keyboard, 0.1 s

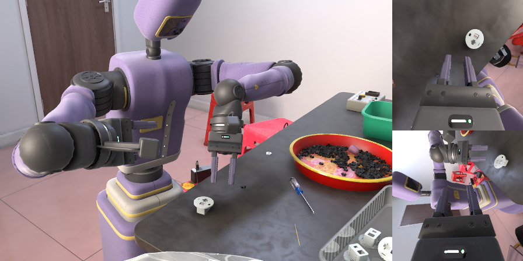R -74 234 538, 62 25 74, 10 91 -39, 34. L 57 364 638, -8 86 -51, -99 -2 13, 24. Camera 1152, 0 38 93, 100 -1 0

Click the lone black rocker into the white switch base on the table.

L> d11 w12 q6
